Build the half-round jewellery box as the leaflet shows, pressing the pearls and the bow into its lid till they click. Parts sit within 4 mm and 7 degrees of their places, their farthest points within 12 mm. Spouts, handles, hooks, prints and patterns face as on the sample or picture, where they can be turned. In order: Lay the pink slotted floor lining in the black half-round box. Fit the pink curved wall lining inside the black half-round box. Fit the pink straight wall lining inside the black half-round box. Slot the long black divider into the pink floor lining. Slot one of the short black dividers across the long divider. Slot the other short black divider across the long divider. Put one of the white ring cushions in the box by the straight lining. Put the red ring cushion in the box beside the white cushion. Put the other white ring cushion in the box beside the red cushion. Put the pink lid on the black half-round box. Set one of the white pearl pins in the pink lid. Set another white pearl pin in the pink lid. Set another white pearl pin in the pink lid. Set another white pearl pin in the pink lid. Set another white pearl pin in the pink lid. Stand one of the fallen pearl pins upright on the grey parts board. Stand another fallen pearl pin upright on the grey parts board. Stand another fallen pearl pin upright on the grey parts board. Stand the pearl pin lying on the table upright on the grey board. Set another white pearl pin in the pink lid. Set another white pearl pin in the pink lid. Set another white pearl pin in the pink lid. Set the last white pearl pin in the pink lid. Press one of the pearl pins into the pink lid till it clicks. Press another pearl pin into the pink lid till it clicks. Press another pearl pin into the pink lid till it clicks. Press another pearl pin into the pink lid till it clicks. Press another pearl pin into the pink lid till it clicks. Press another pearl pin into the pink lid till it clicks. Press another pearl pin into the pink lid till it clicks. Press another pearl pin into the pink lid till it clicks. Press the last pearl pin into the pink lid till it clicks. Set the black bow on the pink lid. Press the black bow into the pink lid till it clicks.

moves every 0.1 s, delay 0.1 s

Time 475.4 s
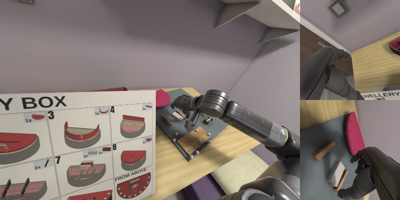C536 R556582349536585539427500568050t515502624i515591626m506544575r490540566l479539560e627553283 L429495285500600500561500421096t515512623i523394624m506394625r490460566l479461560e413499215 E462522

R500506498
R500510498
R500511498
R500510498
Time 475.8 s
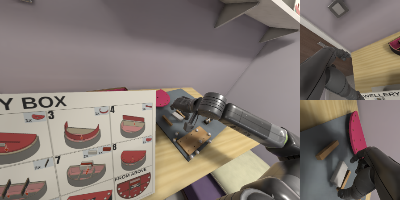C536 R556585349536585539427500568050t515502624i515591626m506544575r490540566l479539560e628553282 L429495285500600500561500421096t515512623i523394624m506394625r490460566l479461560e413499215 E462522

R500508499
R499507499
R499506499
hold
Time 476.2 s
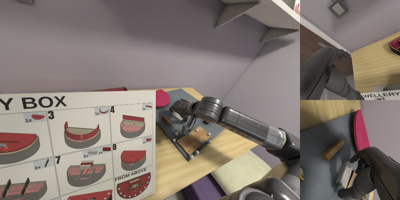C536 R556589349536585539427500568050t515502624i515591626m506544575r490540566l479539560e628552282 L429495285500600500561500421096t515512623i523394624m506394625r490460566l479461560e413499215 E462522

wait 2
R500499499t500505500i500497500
hold
Ri500497500
Rt500504500i500497500
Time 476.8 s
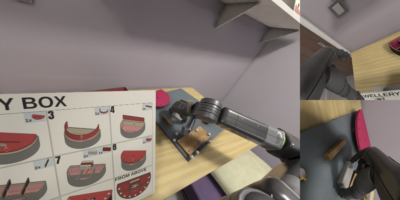C536 R556590349536585539427500568046t515505624i515589626m506544575r490540566l479539560e628552281 L429495285500600500561500421096t515512623i523394624m506394625r490460566l479461560e413499215 E462522

Rt500504500i500497500
Rt500504500i500497500
Rt500504500i500496500
hold
Ri500498500m500500499l500500499
Rt500505500i500496500m500500497r500500497l500500498
Rl501500497
Rt500505500i500495500m500500497r500500497
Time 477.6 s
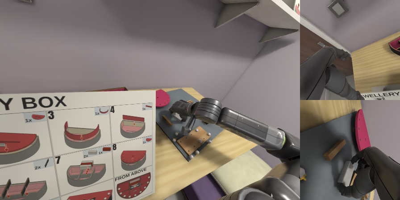C536 R556590349536585539427500568038t515511625i515584626m506544572r490540564l479539558e628552281 L429495285500600500561500421096t515512623i523394624m506394625r490460566l479461560e413499215 E462522

Ri500494500m500500497r500500497l501500497
Rm500500497r500500497
Rt501505500m500500497l500501498
R500498498
R500494498t501506500m500500498r499501499l500501499
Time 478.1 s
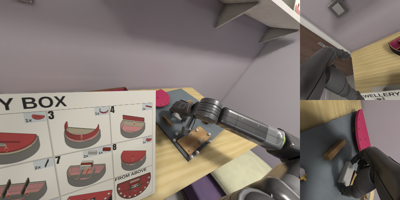C536 R556590349536585539427500568037t515511625i515583626m506544569r490540561l479539555e628552281 L429495285500600500561500421096t515512623i523394624m506394625r490460566l479461560e413499215 E462522

R500490499
R500487499
R500486499499500501500t499505499i501494499r500501499l500501499
R502485500497500503500
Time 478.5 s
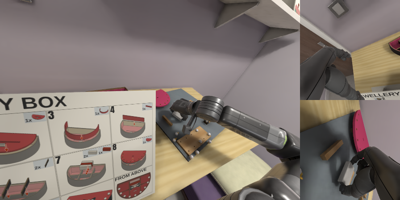C536 R556587349536585539427500568036t516513625i515583626m506544567r490541560l479540554e628552282 L429495285500600500561500421096t515512623i523394624m506394625r490460566l479461560e413499215 E462522

R505487501494500506500
R508491502491500509500
R510495502488500511500e504505491
R511497502487500513500t501507500i500494500e503506491
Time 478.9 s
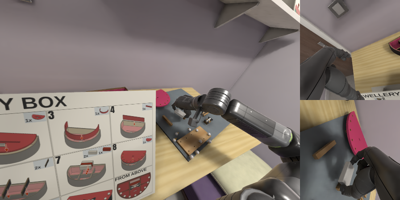C536 R558583349529590532427500568035t515513624i515581625m506544567r490542559l478541553e629552280 L429495285500600500561500421096t515512623i523394624m506394625r490460566l479461560e413499215 E462522

R512497502486500514500
R512497503486500514500
R512497503485500514500
R512498502485500514500
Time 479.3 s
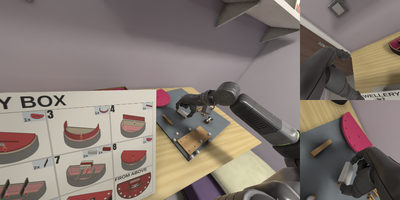C536 R563582350509599511427500568033t515514624i515581625m506544567r490542559l478541553e630554276 L429494285500600500561500421096t515512623i523394624m506394625r490460566l479461560e413498215 E462522

R512499502485500514500
R512499503486500513500
R512498503486500513500
R511498502486500513500
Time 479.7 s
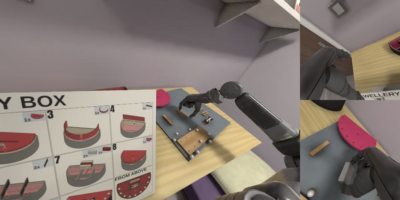C536 R567582351490599489427500568032t515515624i515580625m506544567r490542559l478541553e630554277 L429494285500600500561500421096t515512623i523394624m506394625r490460566l479461560e413498215 E462522

R511499502486499514500
R512500503485499514500e496504511
R512500503485500514500e496504510
R512500503485500513500t500506500i501494500e495502512
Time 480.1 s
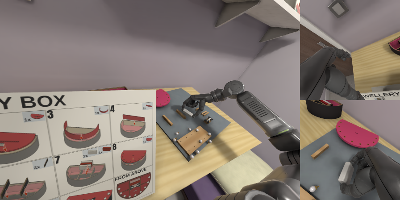C536 R570582351474592472426500568032t515515624i515580625m506544567r490542559l478541553e629555280 L429494285500600500561500421096t515512623i523394624m506394625r490460566l479461560e413498215 E462522

R512500502486500513500
R511500502486500513500
R510500501486500512500
R509502501488500511500
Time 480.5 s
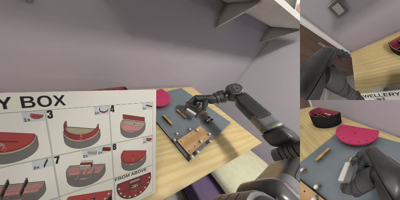C536 R575582352457578454426500568031t515516625i516579626m506544567r490542559l478541553e627555284 L429494284500600500561500421096t515512623i523394624m506394625r490460566l479461560e413498215 E462522

R507504501491500509500
R504508500495500505500
R501510499
R500507499
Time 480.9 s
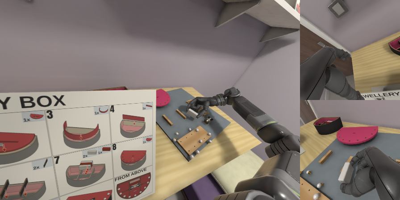C536 R577583352448565444426500567031t515516625i516579626m506544567r490542559l478541553e625555287 L429494284500600500561500421096t515512623i523394624m506394625r490460566l479461560e413498215 E462522

R500502499500500500500
hold
hold
hold
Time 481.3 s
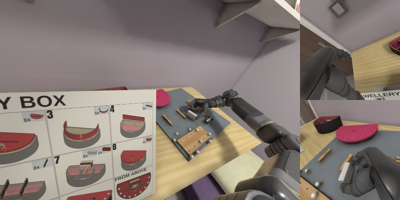C536 R577586352448564443426500568030t515516625i516579626m506544567r490542559l478541553e625555288 L429494284500600500561500421096t515512623i523394624m506394625r490460566l479461560e413498215 E462522

R500502498
R500504498
R500503499t501507499i500494499
hold
R499499499
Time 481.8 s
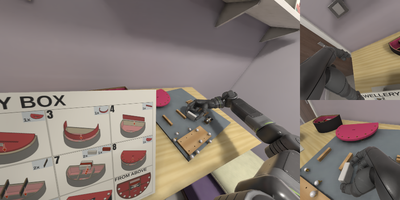C536 R577587352448564443426500567030t515516625i516579626m506544567r490542559l478541553e625555288 L429494284500600500561500421096t515512623i523394624m506394625r490460566l479461560e413498215 E462522

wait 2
Rt500503500i500497500
Rt500499500i500501500
hold
Rt500498500i500502500
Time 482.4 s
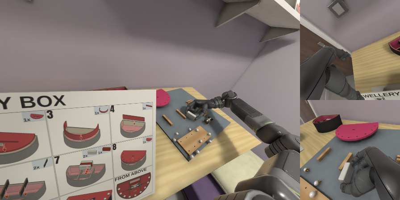C536 R577587352448564443426500567031t515516625i515580625m506544567r490542559l478541553e625555288 L429494284500600500561500421096t515512623i523394624m506394625r490460566l479461560e413498215 E462522

Rt500498500i500502500
Rt500497500i500503500
Rt500491500i500508500m500500503r500500502l500500502
Rt500488500i500510500m500500505r500498503l500500503
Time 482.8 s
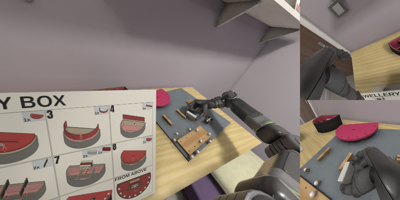C536 R577587352448564443426500567035t515513625i515583625m506544567r490542559l478541553e625555288 L429494284500600500561500421096t515512623i523394624m506394625r490460566l479461560e413498215 E462522

Ri500507500m500500506r500498504l501498505
Rr500498503l501498503
Rm500500503r500500502l501499503
Rr500500502
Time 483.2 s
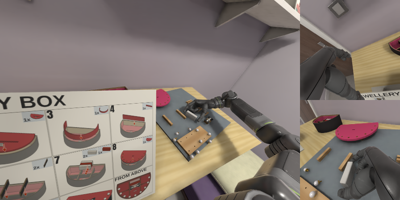C536 R577587352448564443426500567050t515502625i515591625m506544573r490539564l479539558e625555288 L429494284500600500561500421096t515512623i523394624m506394625r490460566l479461560e413498215 E462522

hold
Rr500500502l500500501
Rr500501501
hold
R500496499
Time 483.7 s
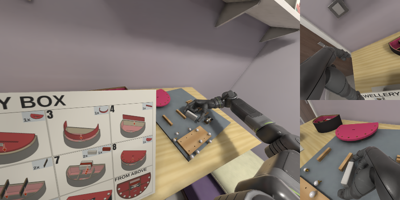C536 R577587352448564443426500567050t515502625i515591625m506544574r490540566l479539560e625555288 L429494284500600500561500421096t515512623i523394624m506394625r490460566l479461560e413498215 E462522

R500491499
R500487498501500499500
R499485498503499497500
R499486498506499495500
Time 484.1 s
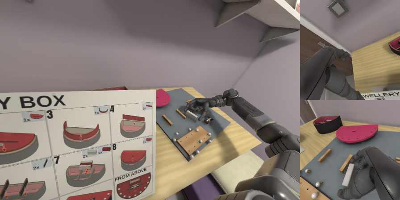C536 R577583352450566444426500567050t515502625i515591625m506544574r490540566l479539560e625555287 L429494284500600500561500421096t515512623i523394624m506394625r490460566l479461560e413498215 E462522

R498490498509500492500
R498493497512500489500
R498494497514500487500
R498494497515500486500
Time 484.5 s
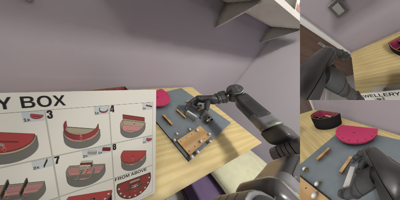C536 R577581352458578454426500567050t515502625i515591625m506544574r490540566l479539560e626555285 L429494284500600500561500421096t515512623i523394624m506394625r490460566l479461560e413498215 E462522

R497494497515500486500e505504487
R497494496516500486500
R497494496516500486500
R497495496515500486500
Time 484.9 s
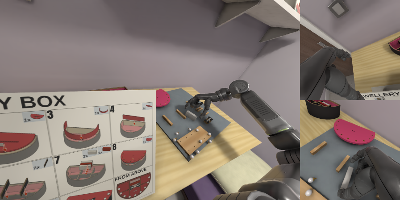C536 R577580352478594475426500567050t515502625i515591625m506544574r490540566l479539560e629555278 L429494284500600500561500421096t515512623i523394624m506394625r490460566l479461560e413498215 E462522

R497495497514500487500
R497496497513500488500
R498496497512500489500
R498497497509500492500
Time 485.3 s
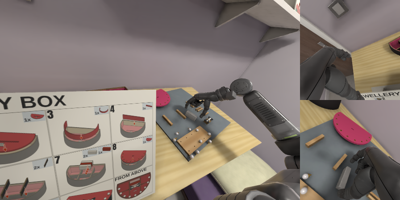C536 R576579352493599492426500567050t515502625i515591625m506544574r490540566l479539560e630555276 L429494285500600500561500421096t515512623i523394624m506394625r490460566l479461560e413498215 E462522

R499497498506500495500
R499498498504500497500
hold
hold
